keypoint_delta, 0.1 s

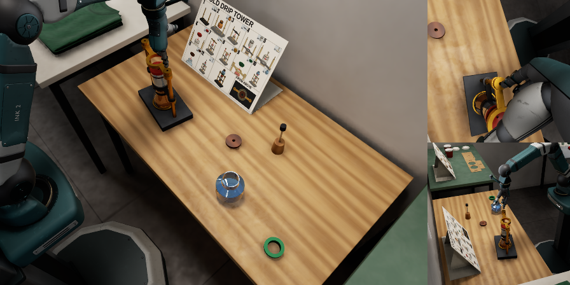R -134 648 805, 19 80 57, -25 60 -76, 71, tips 15 -12 123, 15 105 124, 7 43 75. Base. Camera 966, 0 82 57, 100 0 0

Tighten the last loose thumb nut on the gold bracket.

R511506491460501502493486526t500512502i500489502m500500500 B500500500
